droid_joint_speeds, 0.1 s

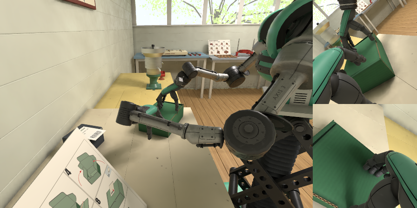R joints 36 14 -53 101 8 -87 52, 479 8 92, -4 0 -100, 100 3 -4, 75, tips 15 2 125, 21 92 125, 4 92 125, -12 92 122, -27 91 108. L joints 27 41 -21 78 106 -82 -85, 462 212 99, 1 -41 -91, -3 91 -41, 96, tips 16 10 124, 23 -102 126, 7 -103 126, -10 -40 66, -22 -39 60. Torso joints 306. Base. Camera 184 785 470, 39 -83 -40, -91 -42 -1

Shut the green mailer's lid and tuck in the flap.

[0.11, -0.03, 0.09, 0.18, 0.08, -0.28, -0.06, 0.22, 0.000, 0.000, 0.000, 0.000, 0.000, 0.000, 0.000, 0.000, 0.000, 0.000, 0.000, 0.000, 0.000, 0.000, 0.000, 0.01, 0.10, 0.08, 0.26, 0.05, -0.04, 0.24, 0.00, 0.000, 0.000, 0.000, 0.000, 0.000, 0.000, 0.000, 0.000, 0.000, 0.000, 0.000, 0.000, 0.000, 0.000, 0.000, 0.000, 0.000, 0.000, 0.00]
